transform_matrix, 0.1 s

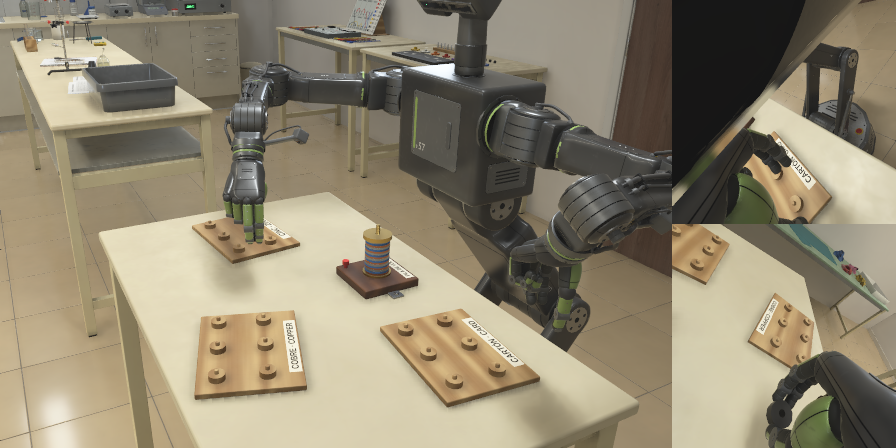R 511 6 101, 1 0 -100, 43 90 0, 22, tips 15 29 124, 23 65 125, 6 66 125, -10 42 56, -22 42 51. L 266 517 135, 0 0 -100, 35 94 0, 55, tips 15 -12 124, 24 -81 125, 7 -82 126, -9 -40 66, -21 -39 59. Base. Camera 907 1089 605, -43 -81 -39, -89 46 0
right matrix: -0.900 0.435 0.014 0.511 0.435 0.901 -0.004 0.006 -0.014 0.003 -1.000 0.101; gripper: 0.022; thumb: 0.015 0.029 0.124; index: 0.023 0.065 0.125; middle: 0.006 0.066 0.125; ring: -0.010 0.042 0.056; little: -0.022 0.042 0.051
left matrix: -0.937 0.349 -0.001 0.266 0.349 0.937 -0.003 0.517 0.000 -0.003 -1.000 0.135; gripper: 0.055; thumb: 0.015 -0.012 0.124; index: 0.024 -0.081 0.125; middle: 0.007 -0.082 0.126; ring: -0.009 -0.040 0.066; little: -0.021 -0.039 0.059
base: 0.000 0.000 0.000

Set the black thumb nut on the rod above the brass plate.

right matrix: -0.952 0.306 0.006 0.468 0.306 0.952 0.003 0.030 -0.005 0.005 -1.000 0.117; gripper: 0.007; thumb: 0.015 0.040 0.121; index: 0.023 0.060 0.124; middle: 0.006 0.060 0.123; ring: -0.010 0.043 0.056; little: -0.021 0.041 0.052
left matrix: -0.937 0.349 0.000 0.266 0.349 0.937 -0.003 0.517 -0.001 -0.003 -1.000 0.136; thumb: 0.015 -0.011 0.124; middle: 0.007 -0.083 0.126; ring: -0.009 -0.040 0.065; little: -0.022 -0.039 0.060
